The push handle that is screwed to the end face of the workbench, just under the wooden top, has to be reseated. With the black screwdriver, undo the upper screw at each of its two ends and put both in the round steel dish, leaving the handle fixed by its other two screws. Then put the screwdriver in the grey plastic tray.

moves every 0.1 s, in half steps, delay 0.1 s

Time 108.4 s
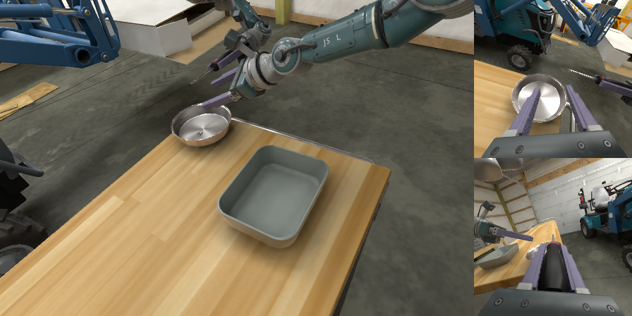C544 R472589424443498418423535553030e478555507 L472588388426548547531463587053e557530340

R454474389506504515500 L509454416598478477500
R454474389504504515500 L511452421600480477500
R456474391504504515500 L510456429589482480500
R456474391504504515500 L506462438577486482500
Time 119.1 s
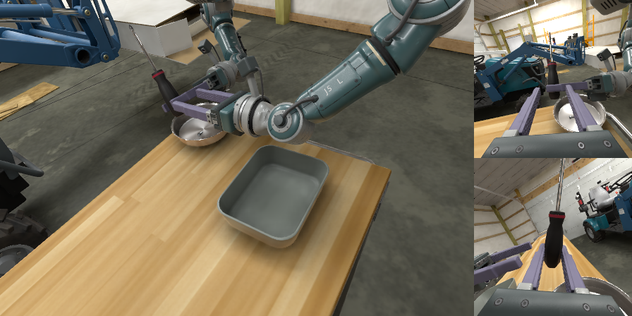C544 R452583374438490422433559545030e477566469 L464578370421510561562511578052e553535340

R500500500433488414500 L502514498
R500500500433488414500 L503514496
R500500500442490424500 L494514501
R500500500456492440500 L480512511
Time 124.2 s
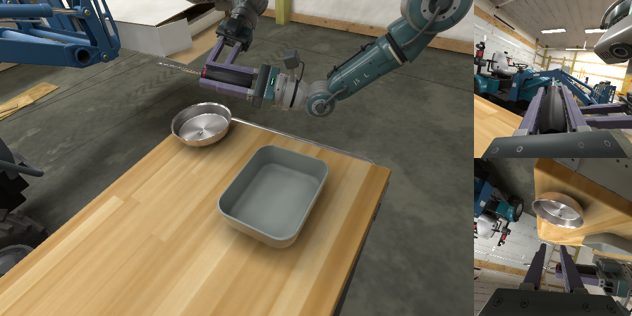C544 R474583398453543423588517456028e483560496 L476570379405473515524466591034e569545365

R519514507482526395500 L618518477522452499500
R517514506483530397500 L619518482518452498500
R520512505488532395500e484496512 L621516486515454496500
R520512505490532396500e479496509 L620516492511456493500
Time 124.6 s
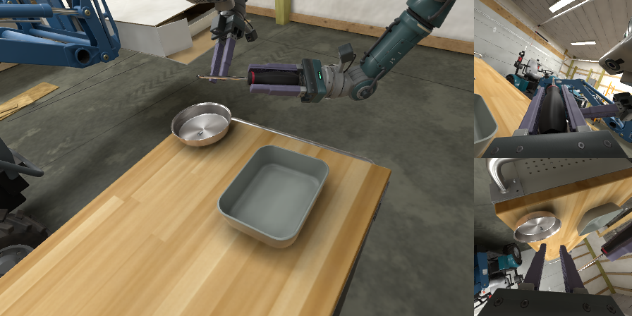C544 R477586400476559423566452442028e483558500 L500573374405475481495453588034e579539381

R518514502492534396500e474496511 L622516496508456489500e517470555
R516518498496536397500 L621518502506456489500e510480532
R511520491500536397500 L620518506502458486500e504490517
R506524487502536395500 L622522510500458484500e498500518
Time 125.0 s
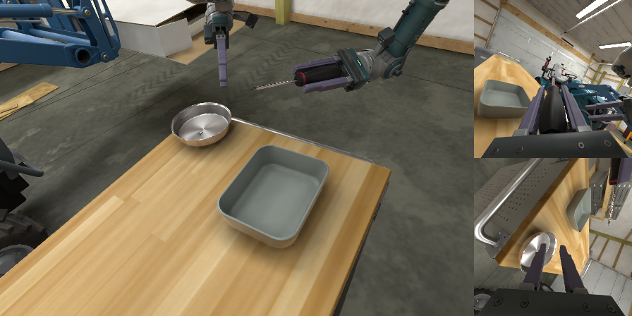C544 R481589400501563422505422437028e479558502 L523576373413483453466450580034e584533391

R502528482504536396500 L623524514498458482500e493506535
R501528480507534402500 L620522520497460479500e489510549
R499524480508530412500 L620520524493462475500
R500516484507524432500 L610514525493466475500
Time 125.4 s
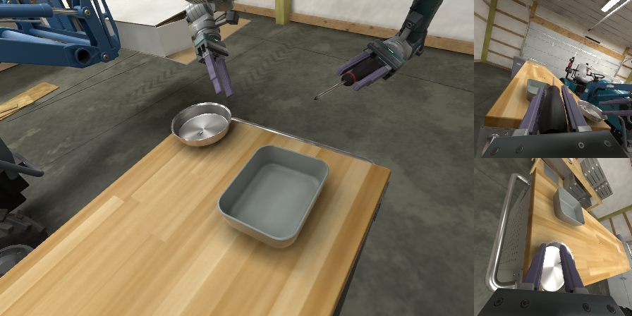C544 R481594396523556420441443443028e473559500 L548580375428492432440458568034e583533396

R499512490504516454500 L592512522493470477500e471512569
R501506494503508474500 L570506517494476483500e464512570
R501504496502504488500 L552506517496482487500e462514557
L534504515499488490500e471512538
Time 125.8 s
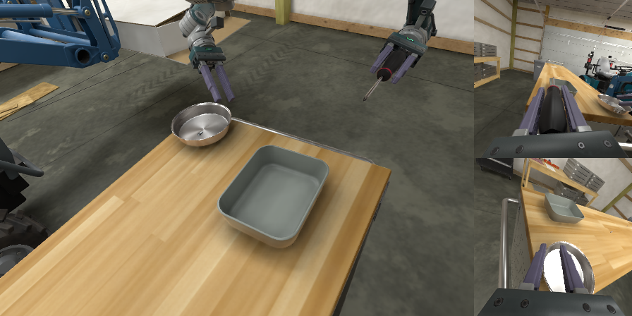C544 R480596394531550419422465448028e471560497 L565582379441498420423472557034e578535409

L517504508e483506518
L506502503e493502507
hold
hold
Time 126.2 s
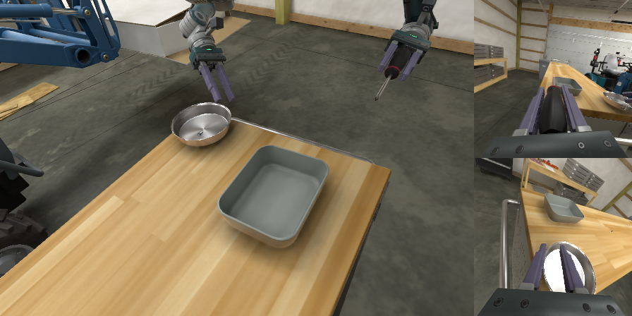C544 R480596394531550419422465449028e471560497 L568582380444500417420474555034e574537414

hold
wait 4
R497508504
R495518505
R495528505
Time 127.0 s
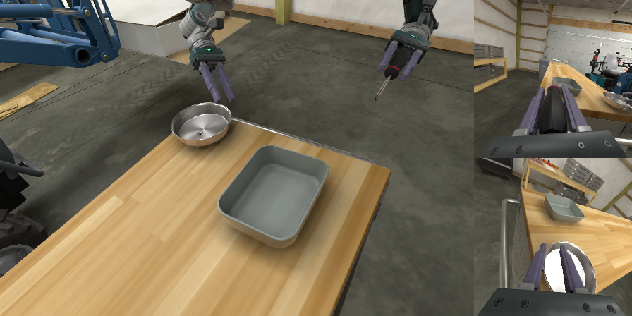C544 R480597394531550419422465449028e471560497 L568582380444500417420474555034e574537414

R498534502
R500538502
R500536500
R500528500
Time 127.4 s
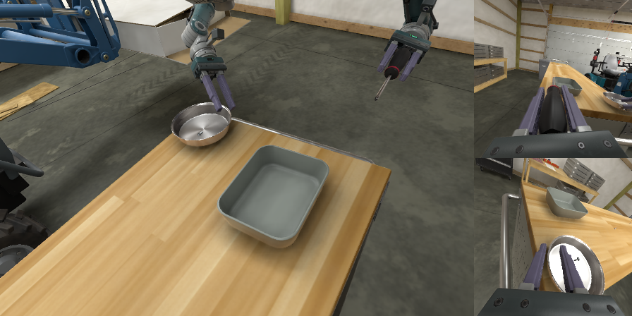C544 R480604395531550419422465449028e470560497 L568582380444500417420474555034e574537414

R500518500
hold
R500504500
hold
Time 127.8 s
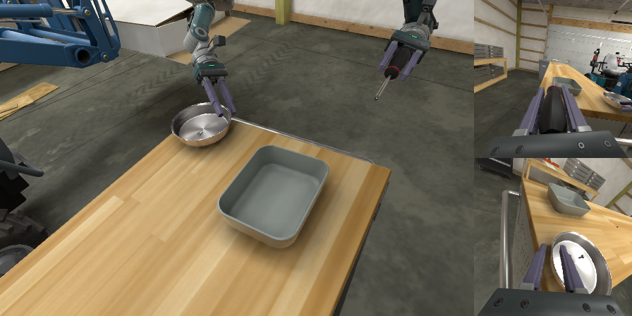C544 R480607395531550419422465449028e469560496 L568582380444500417420474555034e574537414

R500500500500500500473
hold
hold
hold
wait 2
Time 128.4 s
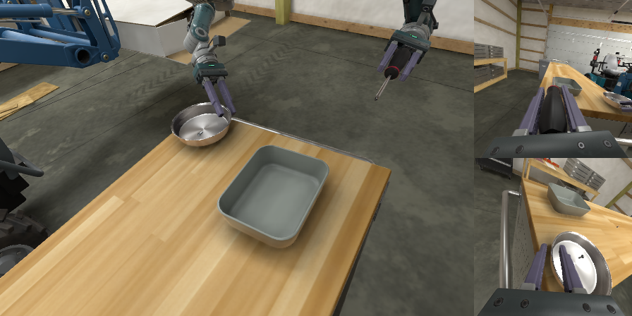C544 R480607395531550419422465449021e469560496 L568582380444500417420474555034e574537414

hold
hold
hold
hold
R500494500
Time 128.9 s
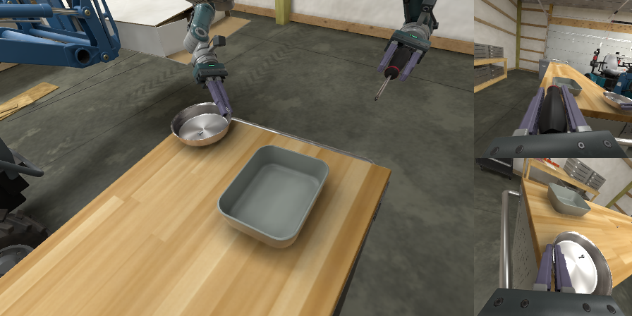C544 R480607395531550419422465449005e469560496 L568582380444500417420474555034e574537414

R500488500
R506476501
R514468504498496500500
R537466511498492500500
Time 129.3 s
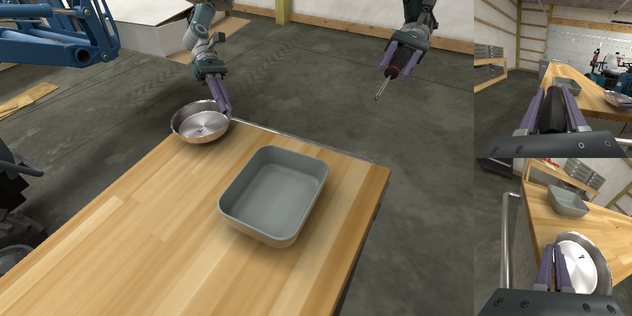C544 R481604395531550419422465449005e470560496 L568582380444500417420474555034e574537414

R562472516498488502500
R594482525500484502500
R611492529500480500500
R623496534500476500500
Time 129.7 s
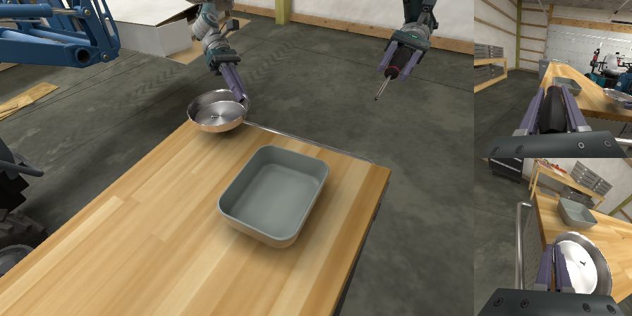C544 R494600399538550422427465442005e474559499 L568582380444500417420474555034e574537414

R623498534498476500500
R624498535498476500500
R624500535500476500500
R626498537500476500500
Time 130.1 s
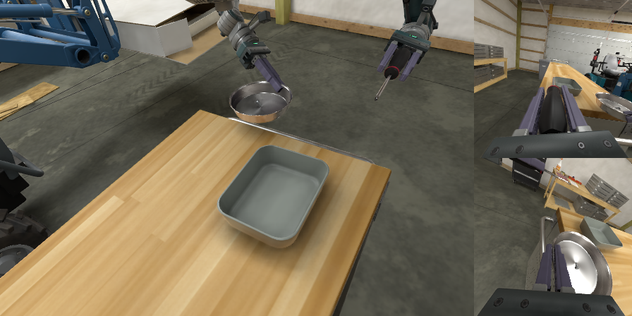C544 R519600405550550429437465431005e483557502 L568582380444500417420474555034e574537414

R622498536500476500500
R624498537500476500500
R621498534500476500500
R613498533498478500500e536492489
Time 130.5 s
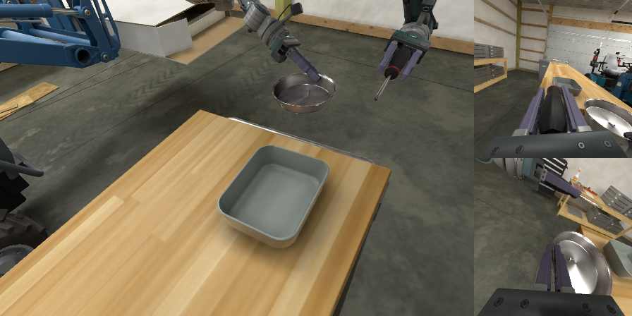C544 R543599412561550438448465422005e493555501 L568582380444500417420474554034e574537414

R595498529498482500500e530494488
R568498521500486500500e521494491
R543498514500492500500e517496494
R519498507
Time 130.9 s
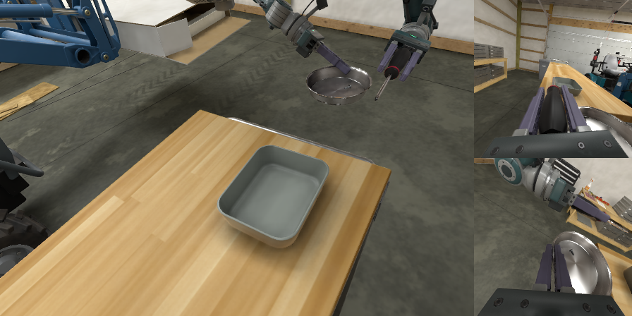C544 R560599417567550445458465416005e500554499 L568582380444500417420474555034e574537414

hold
hold
hold
hold
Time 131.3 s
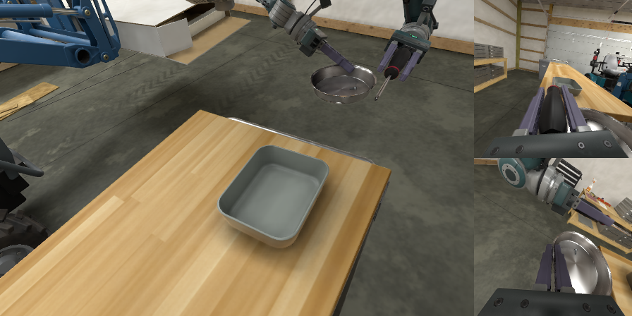C544 R562599417568550446458466416005e501553499 L568582380444500417420474555034e574537414

R500500500
R500502500 L500504498
R500510500e498512500 L500512500e500510502
R500524500e500524500 L500524500e500522502
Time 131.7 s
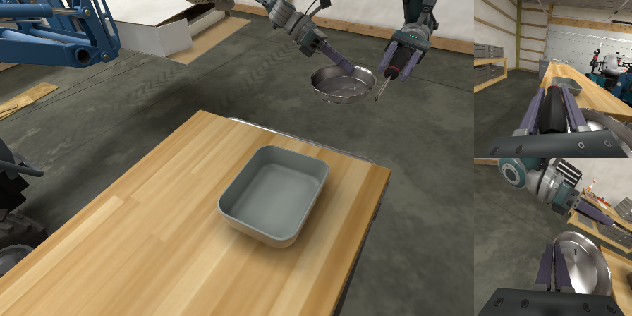C544 R562600417568550446458465416005e501553499 L568583380444500417420474555034e574537414

R500536500e500538500 L502536500e502534502
R500546500e498546500 L502548500e496550497
R500556500e497552496 L500558500e490564497
R500560500e497552496 L500560500e488564498
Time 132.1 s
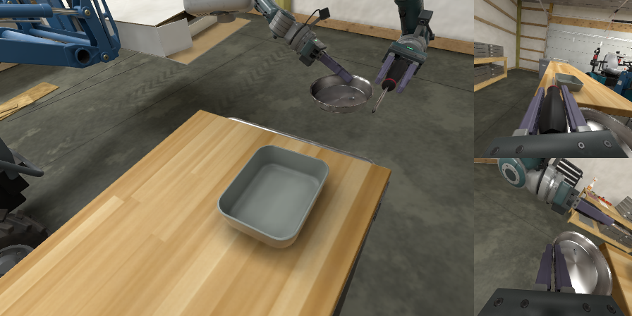C544 R562607417568550446458465416005e501560499 L568591380444500417420474555034e574544414

R500554500e498552498 L500554500e496554499
R500550498498500502500e498550500 L502552500e500548500
R500548500e500548500 L502550500e502548500
R500550500e500548500 L500552500e498550500
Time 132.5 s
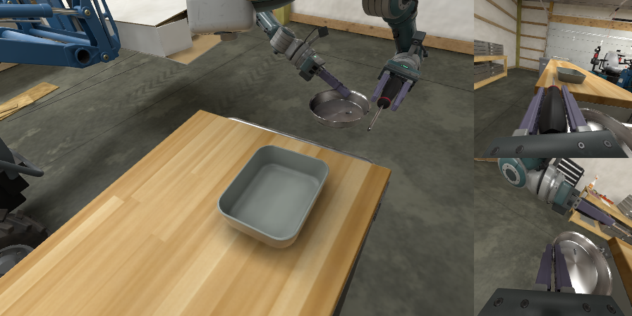C544 R562619417568550446458465416005e500571498 L568602380444500417420474554034e572556413

R500548500e500550500 L500550500e502548500
R500550500e498550500 L500552500e500548500
R500548500e498550500 L502550500e500548500
R500548500e500550500 L502550500e500548500
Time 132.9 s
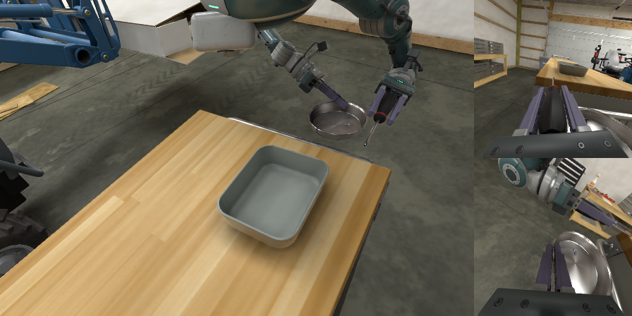C544 R562629417568550446458465416005e500580498 L568612380444500417420474554034e572566413

R500548500e500548500 L502548500e502546500
R500548500e500548500 L502548500e502546498
R500546500e500548500 L500548500e504544499
R500536500e503544504 L500540500e512532502
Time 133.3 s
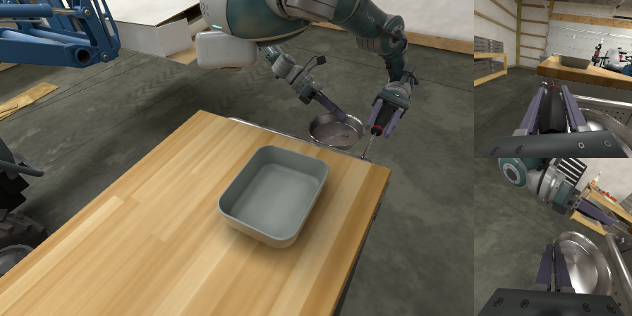C544 R562638417568550446458465416005e500590498 L568621380444500417420474554034e572576413

R500526500e503534504 L500528500e512518504
Re502518502 Le508508503
hold
L500500500
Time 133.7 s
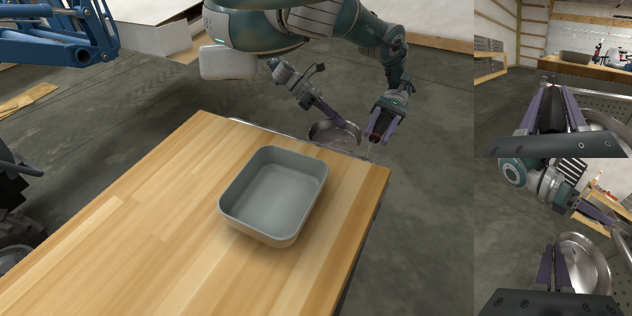C544 R562643417568550446458465416005e501597499 L568626380444500417420474555034e574581414

L500502500
hold
hold
hold
Re483512494
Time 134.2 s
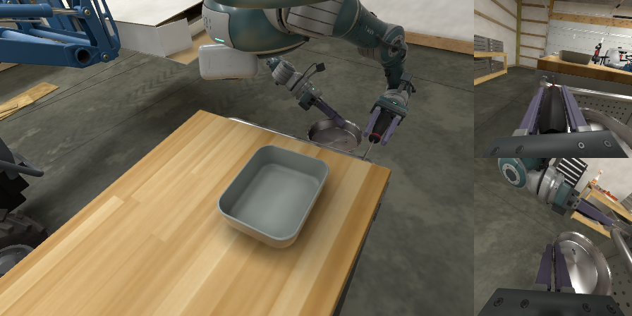C544 R562643417568550446458465416005e501597499 L568626380444500417420474555034e574581414

Re471518490
Re463522487
R501500496
R504500488
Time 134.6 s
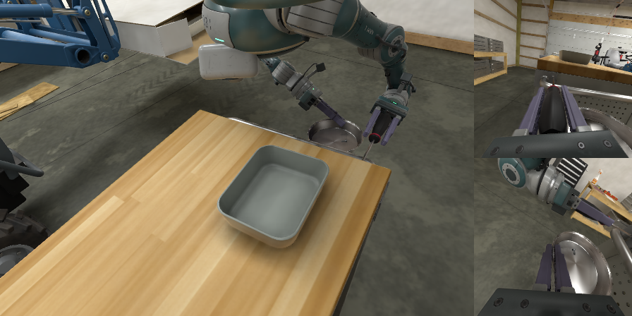C544 R562643417567550446458465416005e497600498 L568626380444500417420474555034e574581414

R507500475
R512500457e510514459
R516500442e515516446
R517498434e520512438
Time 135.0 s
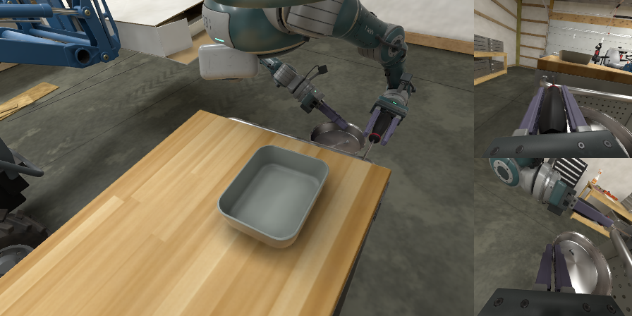C544 R563643413568550446458465416005e497602493 L568626380444500417420474555034e574581414

R519498432e525506437
R517498430498500500500e523504432
R515498431
R510498439
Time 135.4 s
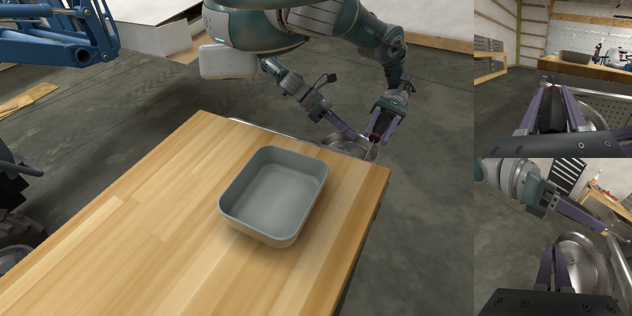C544 R567643399568550446459465416005e501604480 L568626380444500417420474554034e574581414

R504498452
R497500465
R493500477
R494500487
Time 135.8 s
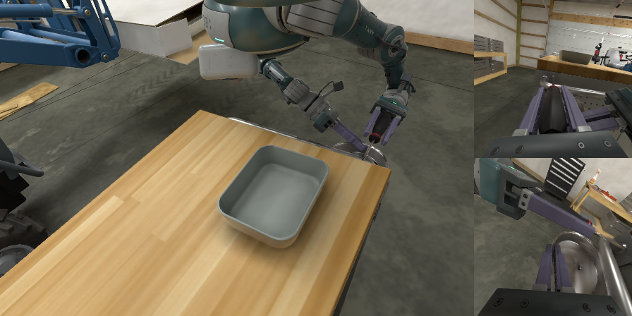C544 R568643389568549446459465416005e503603471 L568626380444500417420474555034e574581414

R497498494
hold
hold
R500500498
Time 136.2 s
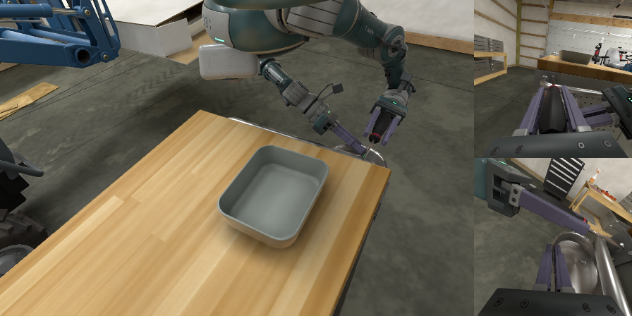C544 R567643387568550446459465416005e502604469 L568626380444500417420474555034e574581414

hold
hold
hold
L499500496
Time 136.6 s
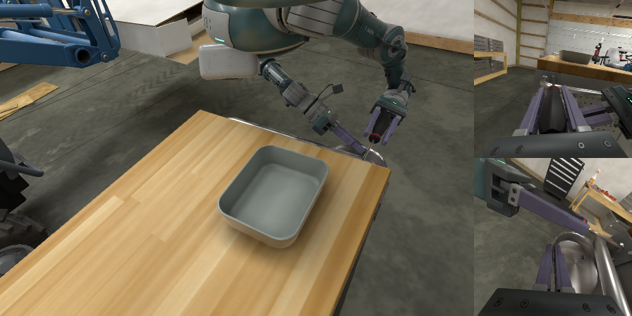C544 R567643387568550446459465416005e502604469 L568626380444500417420474555034e574581414

L495500493
L490502487502498502500e500488518
L488504484502498500500e490490529
L492502487e488494529
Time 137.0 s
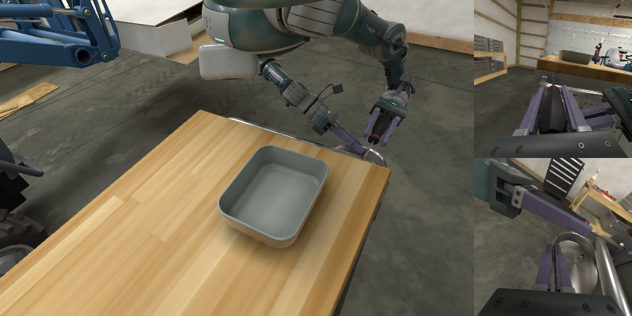C544 R567643387568550446459465416005e502604469 L567626379444500417420474554034e574580415

L497500492e491496519
R500498500 Le495500509
hold
hold
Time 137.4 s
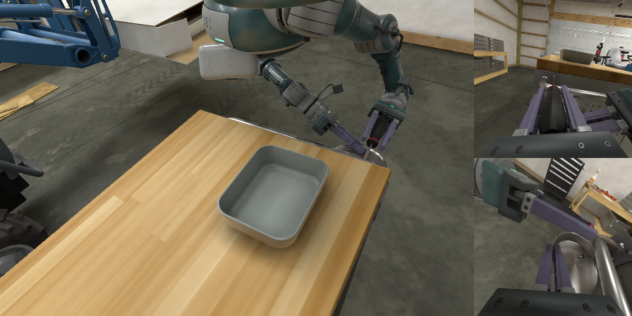C544 R567643387568550446459465416005e502604469 L566627377444500417420474554034e572579419

hold
L499500496
L497498494
L495498491e496498512
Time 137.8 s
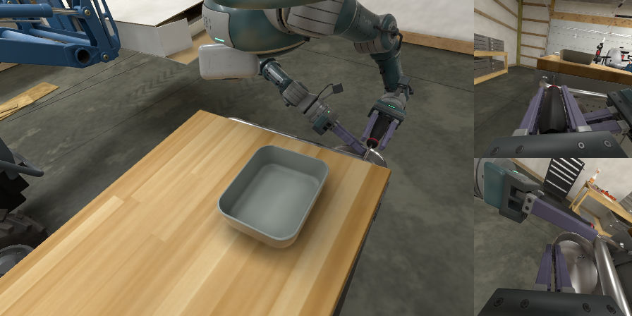C544 R567643387568550446459465416005e502603469 L566627376444500417420474554034e572579419

L493498491500502500500e490500513
L493500491e490502511
L495500493
L495500493498500500500
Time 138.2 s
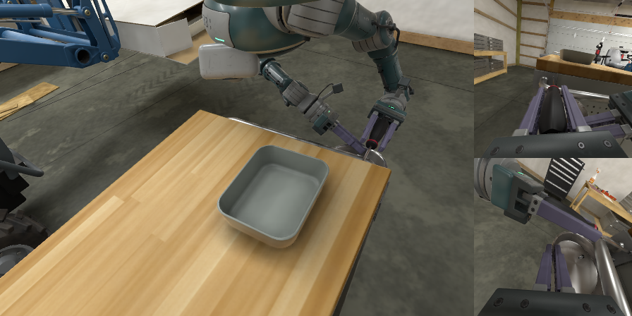C544 R567643387568550446459465416005e502603469 L565626375444501417420474554034e571578421

hold
hold
L495500491508500513500
L493500489515500524500
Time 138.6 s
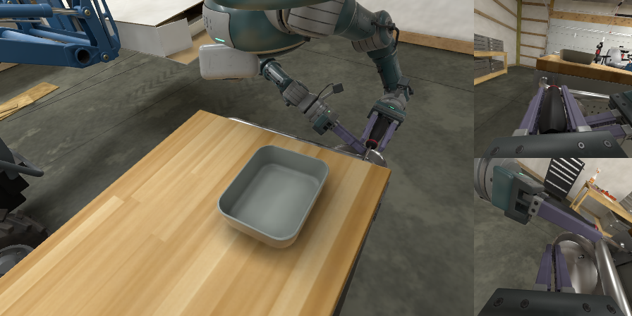C544 R567643388568550446459465416005e502604469 L565627375444501417420474554034e571578421

L493502489513500522500
hold
hold
hold
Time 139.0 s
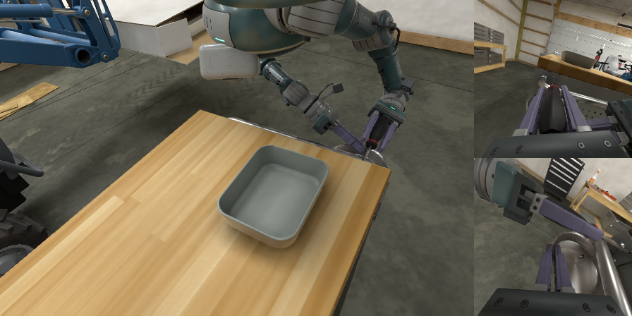C544 R567643388568550446459465416005e502604469 L565627375444501417423462552034e571578421

L490500485
L489500480e493502509
L485500476
L483502474501500508500
L484502472516500530500
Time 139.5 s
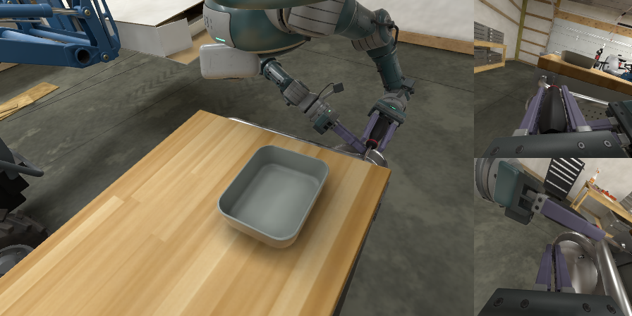C544 R567643388568550446458465416005e502604469 L565626375444501417423462552034e570578422

L484502472531500555500e500502498
L484502472543500570500
L484504472545500575500e500502498
L484502472546500577500e500502498
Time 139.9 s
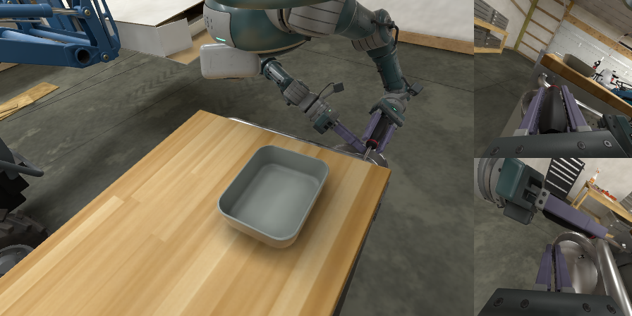C544 R568643388568550446458465416005e502604469 L565627375444501417436435542035e570578422

L484502472545500573500e500502500
L483502474545500575500e503498496
L485502476541500568500e504500497
L485502476528500548500
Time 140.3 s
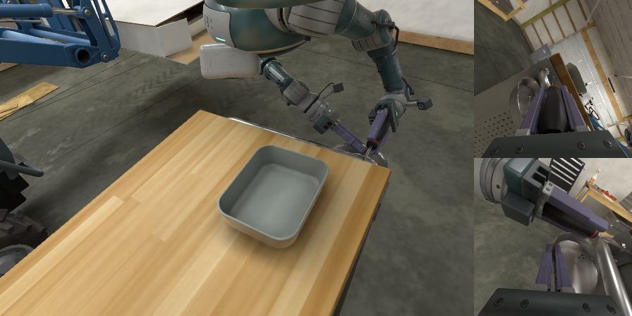C544 R568643388568550446458465416005e502604469 L565627375444501417474405516032e570578421

L485500476513500526500
hold
hold
L490500483
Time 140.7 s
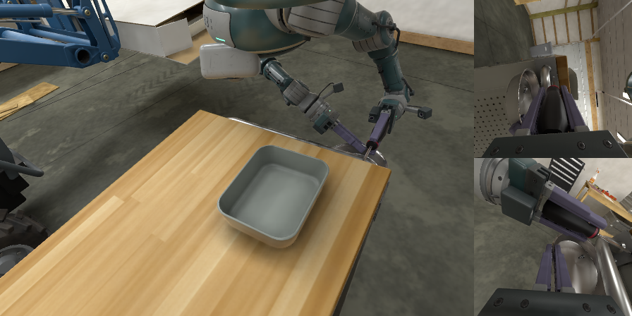C544 R567643388568550446458465416005e502604469 L565627375444501417495400502032e571578421

L495500491501500508500
L497500494523500539500
L497502494548500577500
L497502494563500599500
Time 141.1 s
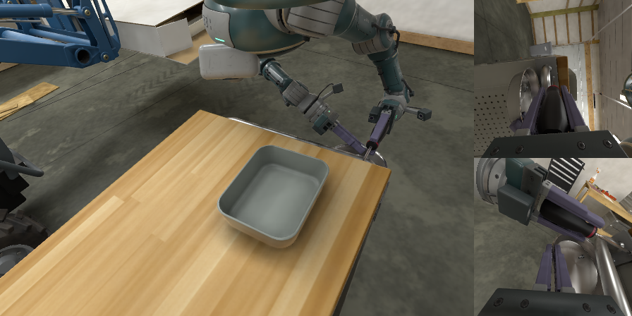C544 R567643387568550446459465416005e502604469 L565628375444501417503400497032e571579420

L495502493567500604500
L495500493567500604500
L497500494567500604500e505498495
L497500494569500606500
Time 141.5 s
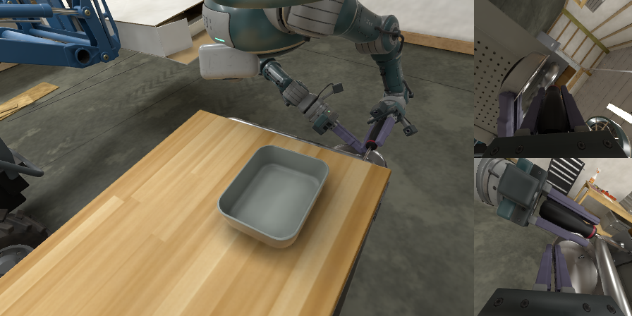C544 R567643388568550446459465416005e502604469 L564628375444501417561433458032e573579418

L495500493569500606500e498500502
L495500493569498604500
L495498493567498604500e495500507
L497498494569498604500e497500510
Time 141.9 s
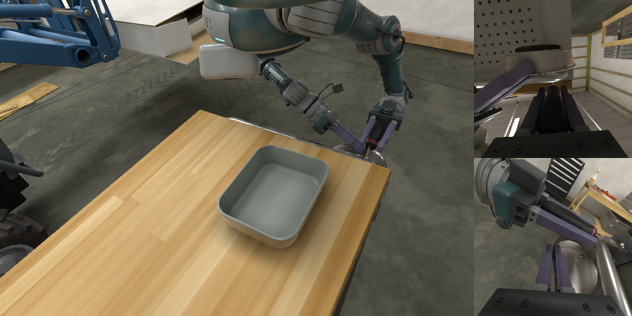C544 R567643388568550446459465416005e502604469 L564628375443500418582511443032e573579417

L497498494564500597500e492500511
L497500492544500566500
hold
L497502492505498507500
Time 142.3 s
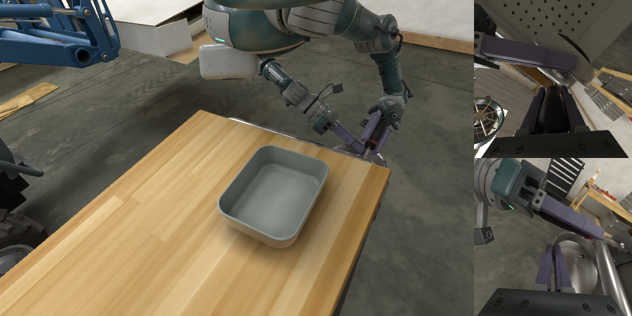C544 R567643388568550446459465416005e502604469 L564628376443500418555574462032e572579419

hold
hold
L497500494
L495500493503498504500e492498511
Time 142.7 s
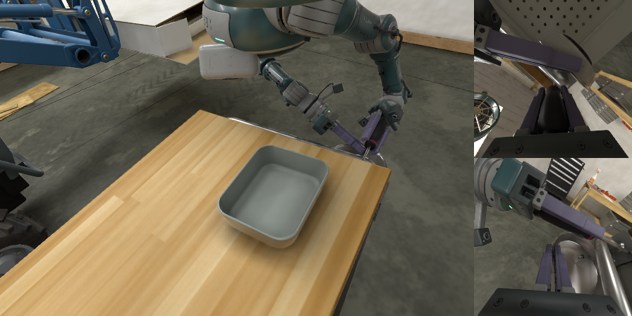C544 R567643388568550446459465416005e502604469 L564628376443500418553577463032e572579419

L495498493522500533500e490498513
L495498493544500566500e492500511
L495496493557500588500e495498509
L495496493560500593500e497498508
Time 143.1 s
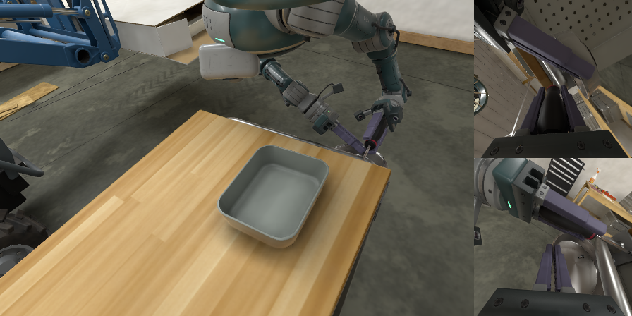C544 R567643388568550446459465416005e502604469 L564627376444500417529594480032e571578421

L497498494560500593500e497500504
L497498492560502595500e498500500
L497498492560502593500e500500500
L497498492560500593500e499498504
